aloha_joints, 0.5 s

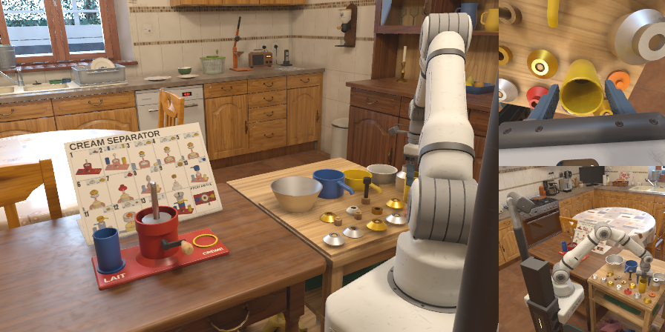R joints 56 40 92 0 48 -64, 391 -483 91, -1 0 -100, 15 -99 0, 66. Torso joints 486. Base. Camera -256 676 582, 75 -57 -33, -61 -79 -3
[0.969, 0.704, 1.609, -0.004, 0.834, -1.121, 0.60, 0.486, 0.000, 0.000, 0.000]

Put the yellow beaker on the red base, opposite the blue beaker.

[0.969, 0.704, 1.608, -0.006, 0.836, -1.120, 0.49, 0.486, 0.000, 0.000, 0.000]
